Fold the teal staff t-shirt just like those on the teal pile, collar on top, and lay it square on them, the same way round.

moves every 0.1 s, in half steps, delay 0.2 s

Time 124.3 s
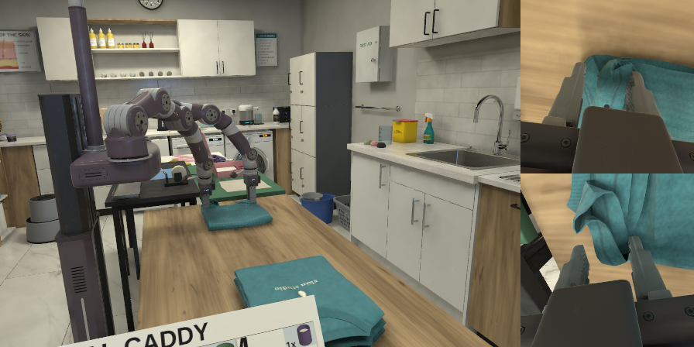C513 R433628664491594533526534410045e422523599 L485632678500600499527499404045e443524655

R487498534506500501500 L487498536
R488496532 L489494535
R488494528506500503500 L490490531
R492482523506500503500 L492480521
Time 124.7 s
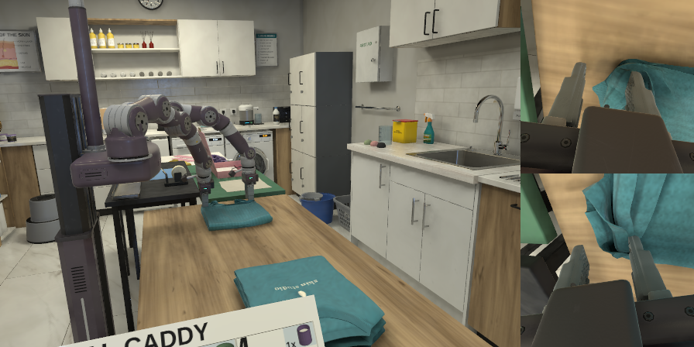C513 R430628672490593534526536410045e420528602 L483632686500600499527499404045e441526660

R495468513506500501500 L494466511
R498456500 L498452500496500497500
R500448488 L502442490491500496500
R504438478 L504436480486500497500
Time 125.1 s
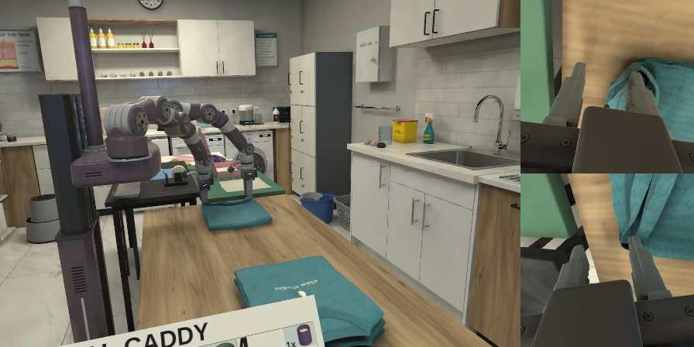C513 R429624676489592538525539412045e420529602 L481627691500600499527499404045e439523663

R508434469 L506434471486500497500
R510440459 L508440459488500498500
R513452454 L509452453490500498500
R508472467498500500500 L506472469
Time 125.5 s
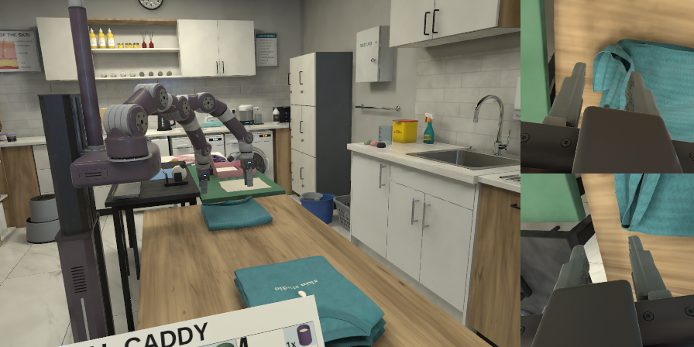C513 R430611672489592538526540412045e420514600 L483614686503599490527489404045e438511663

L502490488
L498498498
hold
B500500499
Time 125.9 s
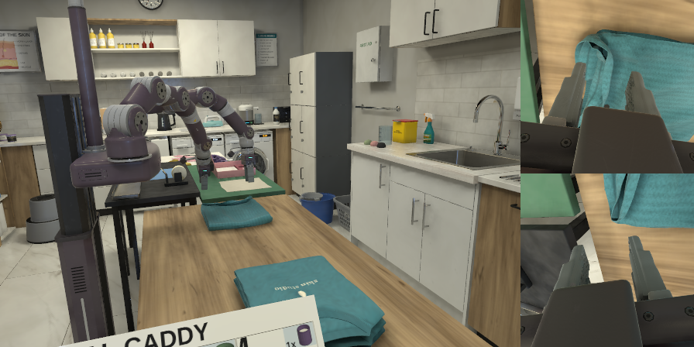C513 R432606666489592538525539412045e421505597 L484609681503599487527486405045e438505661

B500499491
B501497477
B501496462
B501494449
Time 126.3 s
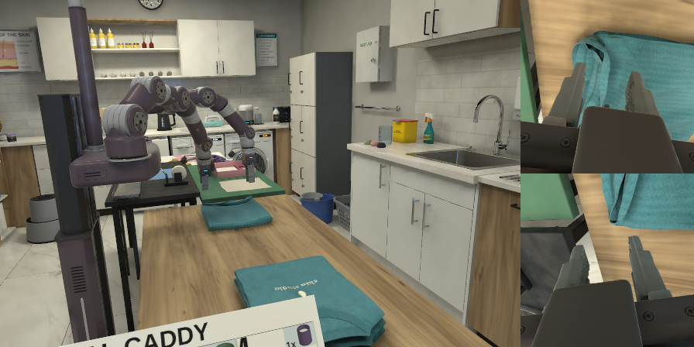C513 R434606665490592538524539411045e422505597 L486609679503599486525486404045e439505660

B502493439
B502492434
B502492432
B502493435
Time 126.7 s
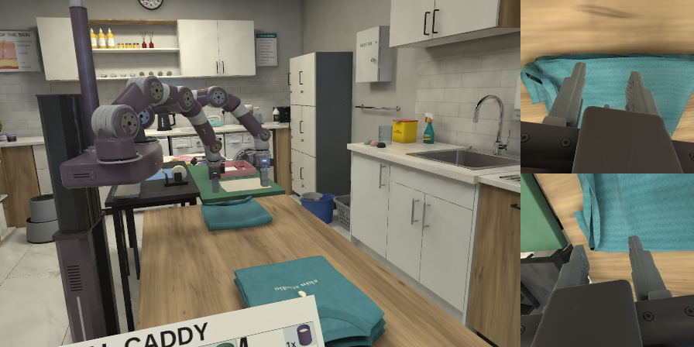C513 R450606651496592539509539408045e426505587 L504609656501599486509486401045e453505647

B502494442
B501494453
B501496467
B500498483
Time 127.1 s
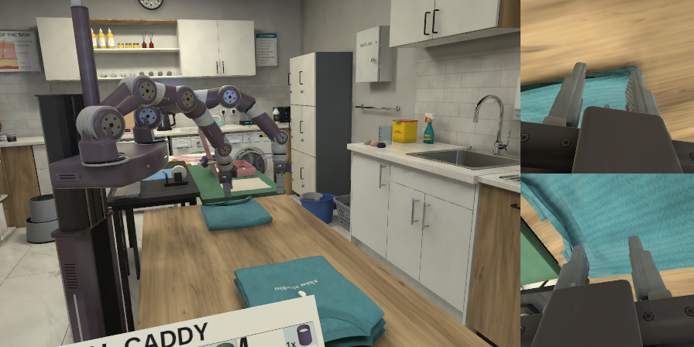C513 R466606631504592539491539408045e430505572 L520609626498599486490486401045e468505626

hold
hold
hold
hold
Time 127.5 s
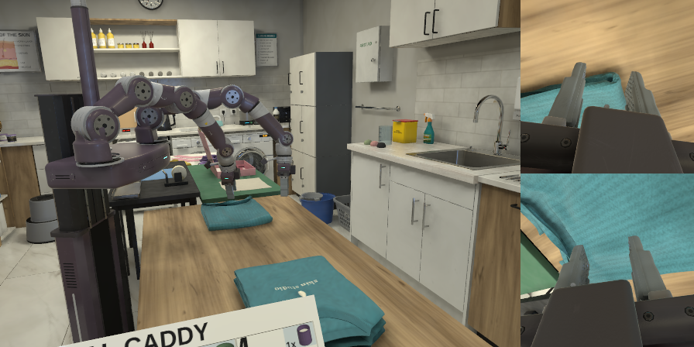C513 R468606627506592539487539409045e431505568 L522609619498599486486486402045e472505619

hold
hold
hold
R496498499500500500530 L496498499500500500530
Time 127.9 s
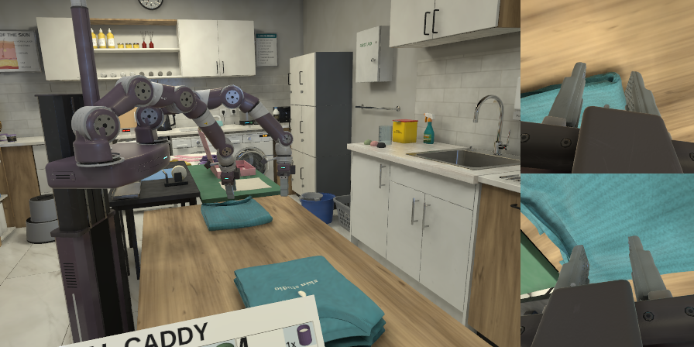C513 R468606627506592539487539409045e431505568 L522609619498599486486486402045e472505619

R497498495
R495498493500498500500 L494498497504498501500
R494498489502496500500 L493496495506496499500
R493498484502494498500 L491496492508496500500
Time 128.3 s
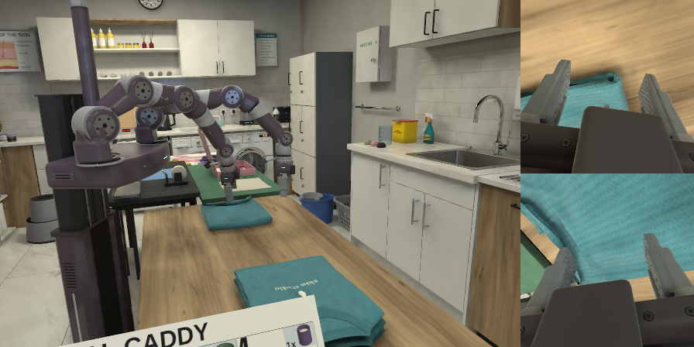C513 R468606626505592539487539409075e431505568 L522609619497599487486486402075e472505619

R490498480502494498500 L487498491510494500500
R486498475502492500500 L485500491514492501500
R485498471502490500500 L483500491516490501500
R484500468504490501500 L481500490518490501500
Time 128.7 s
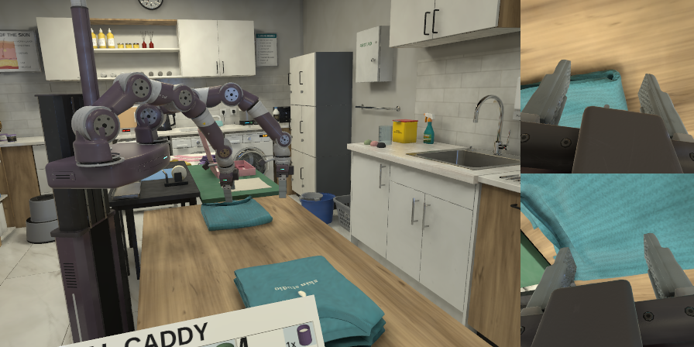C513 R467606623504591540492540409075e430504566 L520609618498600494490493401075e472503616

R482502466504488501500 L480500490518488501500
R482504464504486501500 L478502488520488500500
R481508462504486501500 L476506487522486500500
R479510459504488501500 L476508485522486502500
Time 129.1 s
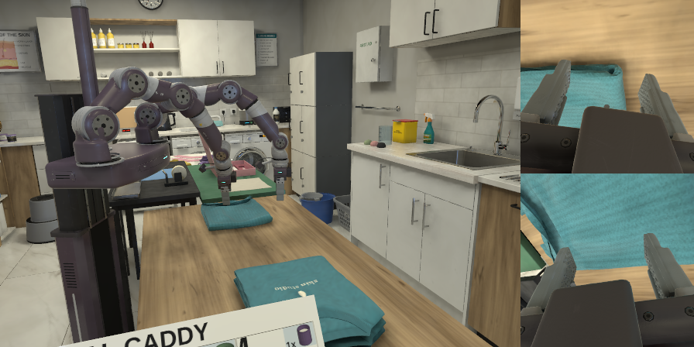C513 R463607616500590543500543410075e430503561 L516610616497600507499507400075e471501611

R479514461504486501500 L476510485522486502500
R479516461502486500500 L476514487522486500500
R481518462502486500500 L476516487522486502500
R481520462504486501500 L476516487522488502500
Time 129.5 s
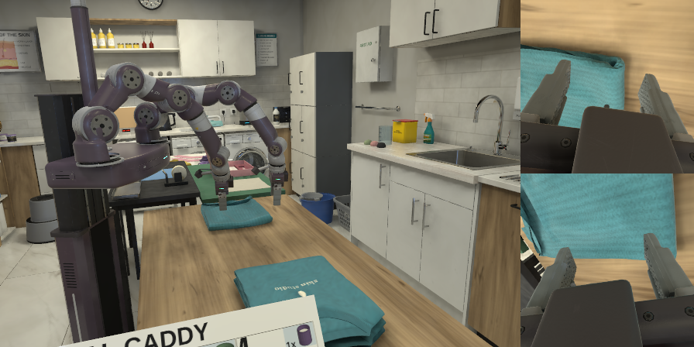C513 R459610608495589546509546412075e429504555 L511612613494597523509524403075e471501603

R482522464504488501500 L478518488520488500500
R482522466504490501500 L480520488518488499500
R483522472502490500500 L481518490516490501500
R486520475502492500500 L483516491514492501500
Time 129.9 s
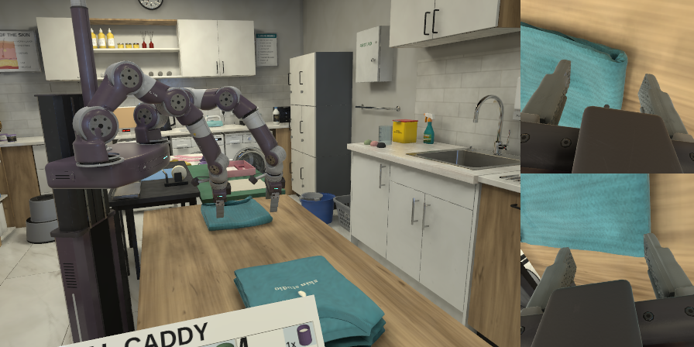C513 R456615600490588547517548414075e429507550 L507617610491592538518539410075e471507595

R488518479502492500500 L485516491512494500500
R489514482502494500500 L489512494508494501500
R492510488 L491508496506496501500
R497504493500498498500 L493504497
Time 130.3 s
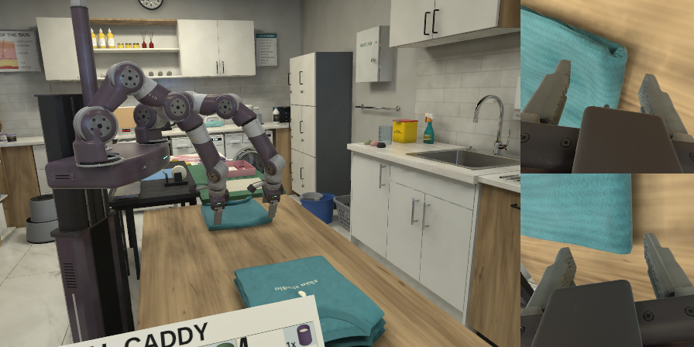C513 R453619595487587548523550416075e430511547 L504621609487588546523548415075e471513590

R497502495
hold
hold
hold
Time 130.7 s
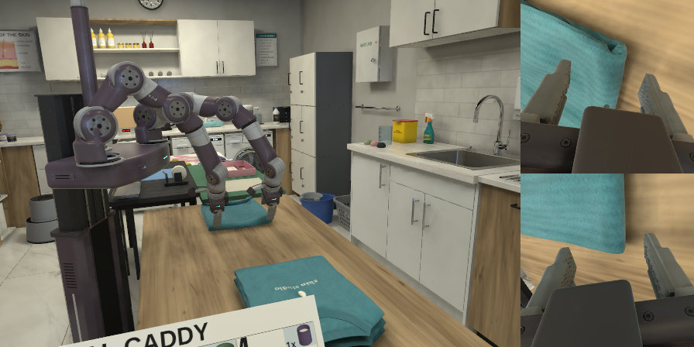C513 R453621594487587548524550417075e430512546 L503622608487587548524550417075e471515589

R497504504500500502500 L498504502502498500500
R497510507 L497510504
R497516507 L497516506
R497520507 L495520507
R494524509 L494522509
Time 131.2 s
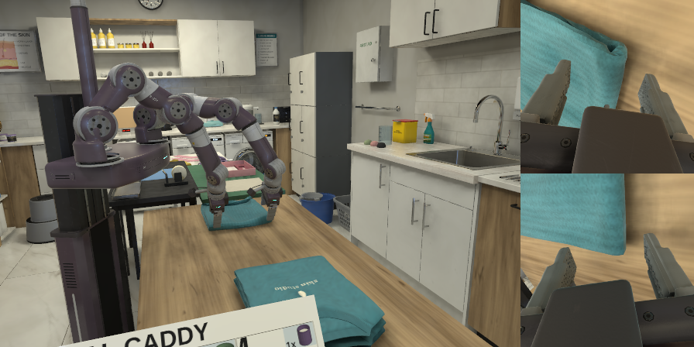C513 R453622594486587548524550417075e430513547 L503623609486586548524551417075e471517589

R494524509 L496524509
R494520509 L494520509
R496514509 L494514509
R496508511 L496510511
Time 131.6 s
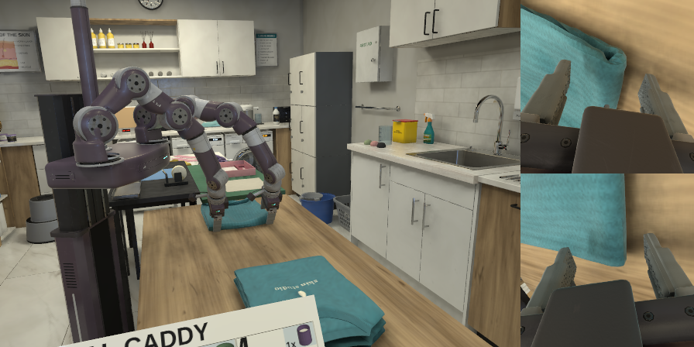C513 R452627597486587548524550417075e430518549 L502628611486586548524550417075e472522591

R494504511 L496504511
R493502515 L493500513
R493502517 L493500517
R494502519 L494500519
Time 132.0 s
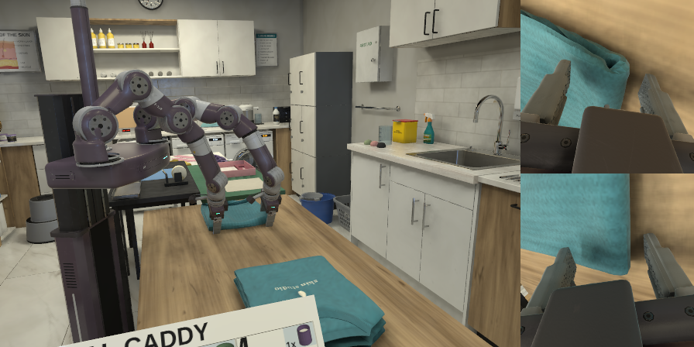C513 R451630599486587548524550416075e430521550 L502631613486586548524550417075e472523592

R494502519 L494500519
R495502515 L495500513
R496502509 L496500509
R497502507
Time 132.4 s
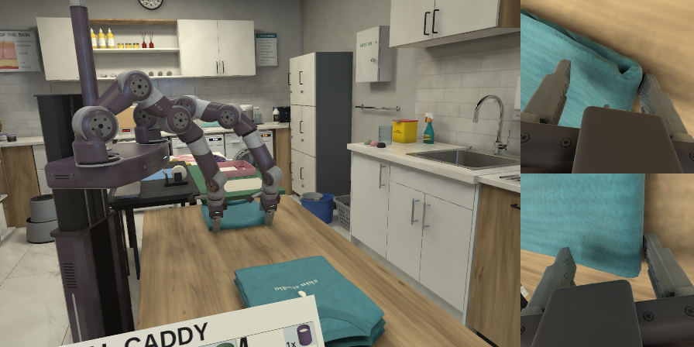C513 R450630602486587547524549416075e429521552 L501631616486587548524550417075e472522594

hold
hold
R498502502504498501491 L500502500500500500491
R498504498504498501482 L501504496500500500482
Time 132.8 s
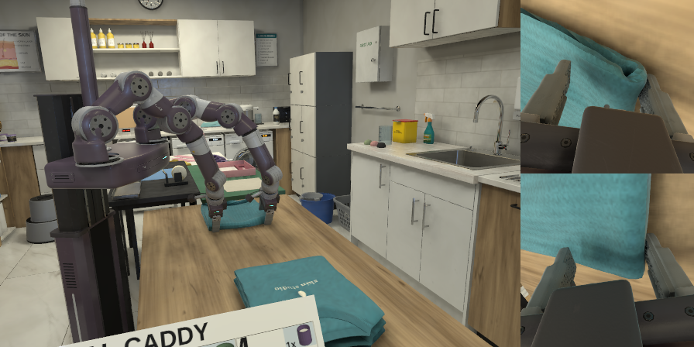C513 R450630603486587547524549416075e429521553 L500631617486587548524550417075e472522595

R501504494 L501506492
R502502490502500500492 L500504490502500498492
R500502490 L498502491
R497502493500500500493 L499500494500500500493
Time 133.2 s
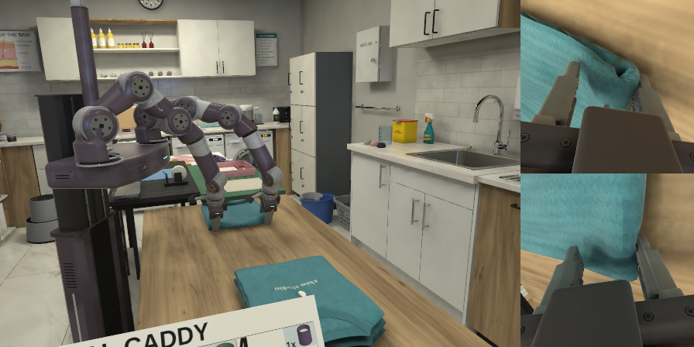C513 R450631603486587548524550417057e429522552 L501632617486587548524550417057e472524595

R499502496 L499502494
R499502496500500500493 L499502496500500500493
R499502496 L499502496
R499502496500500500494 L499502496500500498494
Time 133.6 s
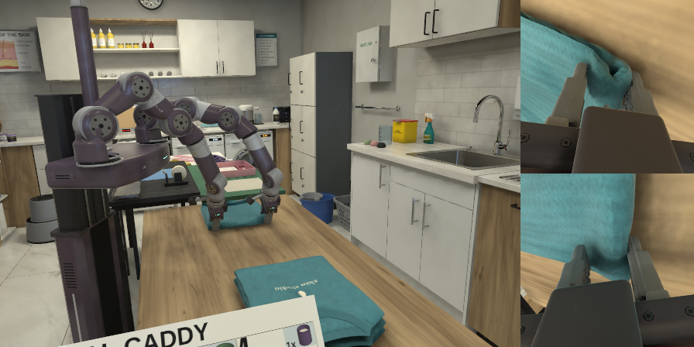C513 R451631602486587548524550417042e430523552 L501633616486586548524550417042e472525594

R499502496 L499502496
R498502498500500500494 L498502498500500500494
R498502498 L498502498
R498502498500500500495 L500500498500500500494
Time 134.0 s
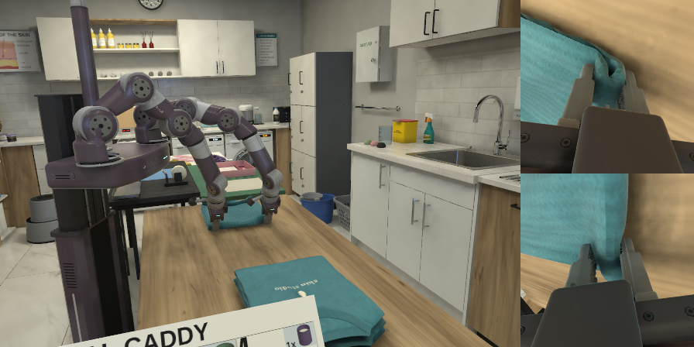C513 R451632601486587548524550417029e430524551 L501634615486586548525550417029e472526593

R498502498 L501502496
R498502498500500500491 L498502498500500500491
R498502498500500500491 L498502498500500500491
R498504498500500500494 L498504498500500500494
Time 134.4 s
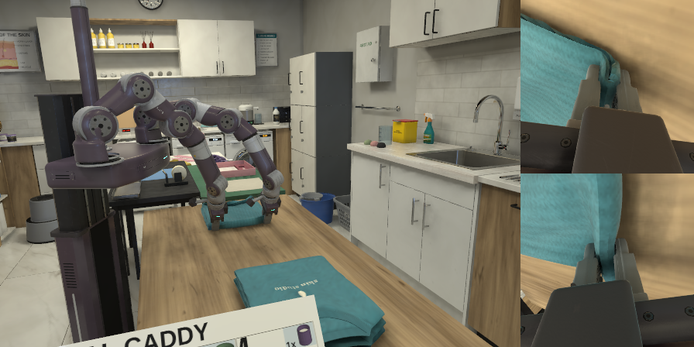C513 R451633601485587548524550417018e430524551 L501635615486586548524550417018e472527593

R498502498500500500494 L498504498498500500494
L498506498498500500495
R498504498 L498506498498500498495
L498506498498500498495
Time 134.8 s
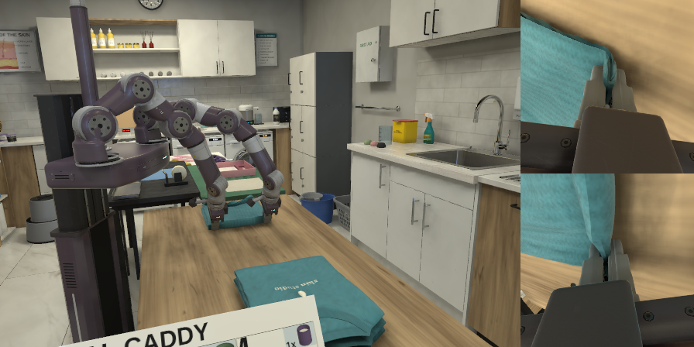C513 R451633600485586548524550417008e430525551 L501634614485586549524551417010e472527593

hold
hold
hold
hold
hold
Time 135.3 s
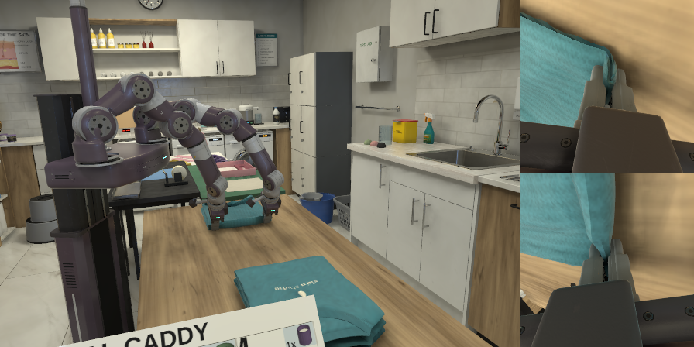C513 R451633600485586549524551417008e430525551 L502634614486586549525551418010e472528592

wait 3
R498496498e500494502 L496500499e502496502
R498484498e500482502 L496488499e502482502
R498470498e500468502 L498472498e502468502
R496454499e500454502 L498454498e502456502
R496448499e500450502 L496448499e500452500
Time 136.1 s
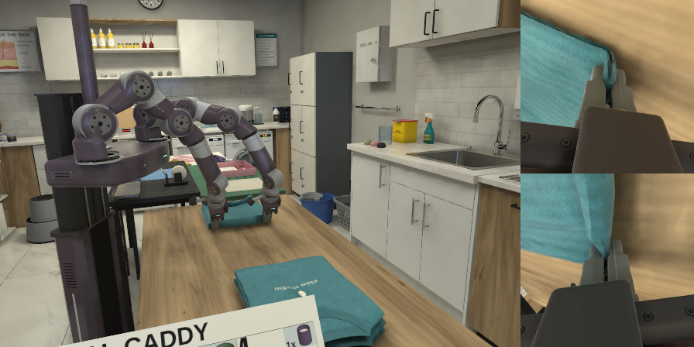C513 R451631600485586548524550417008e430523551 L501632614486586549525551417009e472526593

R496452499e500454500 L496450499e500456500
R498456498e500458500 L498454500e500460500
R498456498e500458500 L500454498e500460500
R498456500e500458500 L498456498e500460500
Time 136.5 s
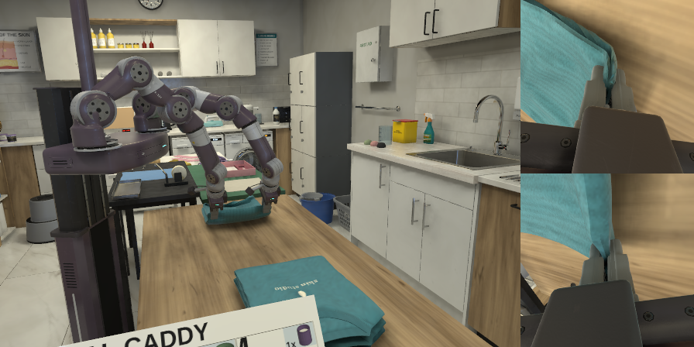C513 R451620600485587548524550417008e430513551 L501622614486586548525550417009e472515593

R498456500e500458500 L496456497e500460500
R498456498e502458500 L496456499e500460500
R498460498e502462500 L498460500e500466500
R496474497e502474500 L498472500e498480502
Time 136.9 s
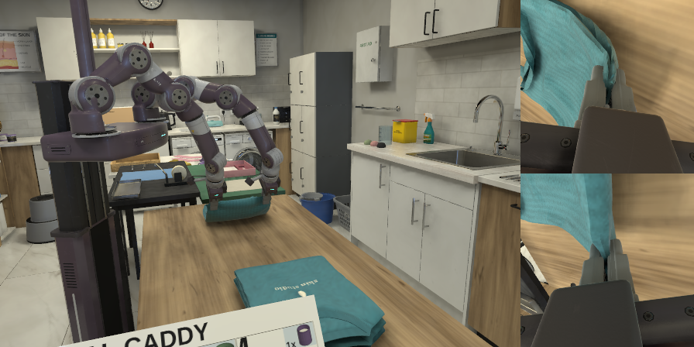C513 R451611600485587548524550417008e430503551 L501612614486586548525550417009e472505593

R498488500
hold
L498498498
hold
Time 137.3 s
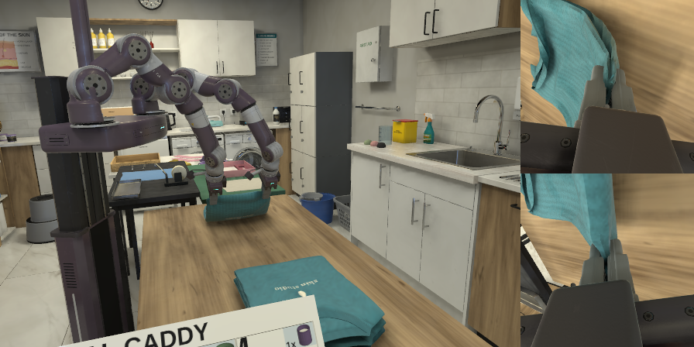C513 R451606600485587548524550417008e430497551 L501608614486586548525550417009e471500593

hold
hold
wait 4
R498488491500500498500 L499486496500502500500
R498480487 L497474493498502500500
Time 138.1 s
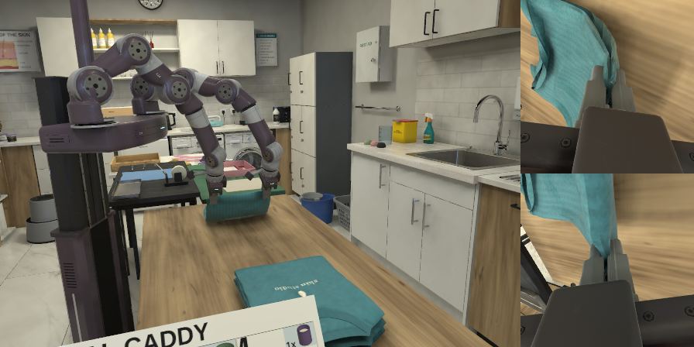C513 R451606600485587548524550417008e430497551 L501608614486586548525550417009e471500593

R498472487498500498500 L498468491496502499500
R500466490496500497500 L500466490496500499500
R500464490494500499500 L500462490496500499500
R500462490492500499500 L500460488494500499500
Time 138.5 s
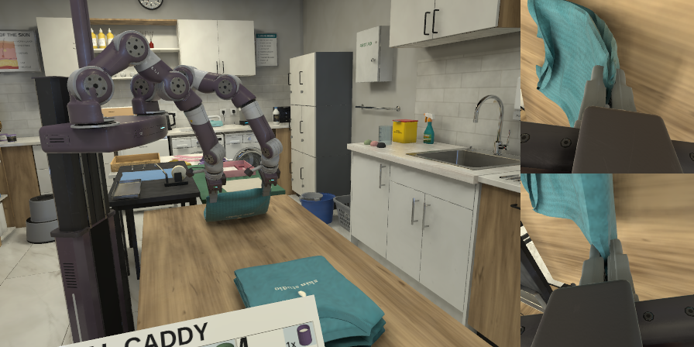C513 R451603599487587548524549417008e430493550 L502604613487587547524549416009e471495592

R500458488492500499500 L500458488492500499500
R501456486490500498500 L502456488490500498500
R503454486491500496500 L503452486488500498500
R502450488489498496500 L501450484488500498500
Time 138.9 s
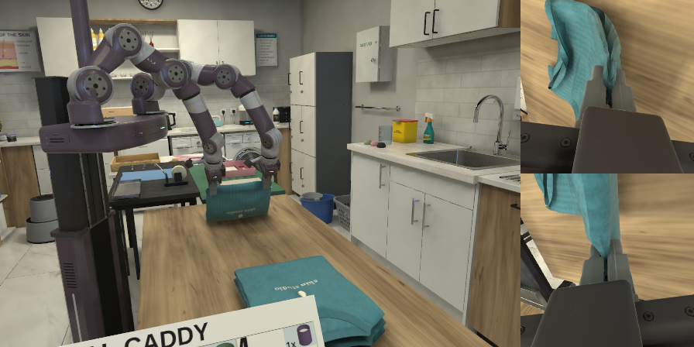C513 R452594596488590543525545414008e429484550 L502596611488589543524545414009e471486593

R501448486486498497500 L501448484489500496500
R503448482486500497500 L501448482487500495500
R504448480486500497500 L504446480486500497500
R504446478486500497500 L504446478486498497500
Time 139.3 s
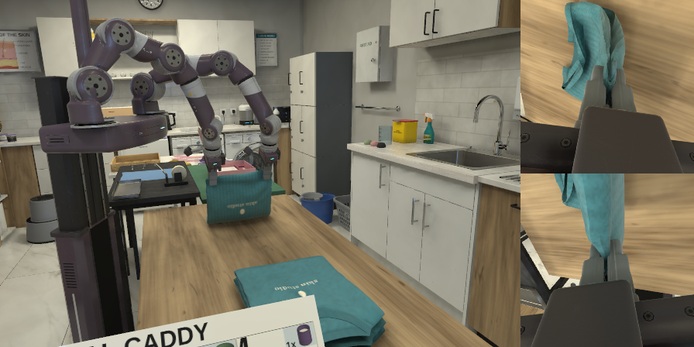C513 R453584593491593535526536411008e428472551 L503585608490593535525536410009e469474594

R504446476487500495500 L504446476484498497500
R504446476485498495500 L504444476484500497500
R504444476484498497500 L503442474485500495500
R503446476484500497500 L503444474485500495500
